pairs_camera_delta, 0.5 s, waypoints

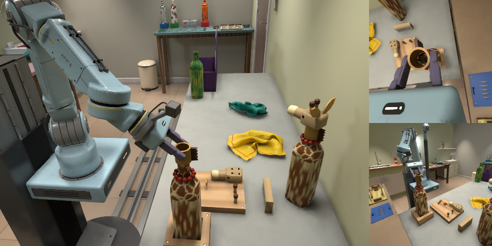R -11 69 603, 76 61 22, -15 49 -86, 38. Camera 666, -6 -87 -49

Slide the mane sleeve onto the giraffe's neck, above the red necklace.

position x=+0 y=+8 z=+6 grip=-7
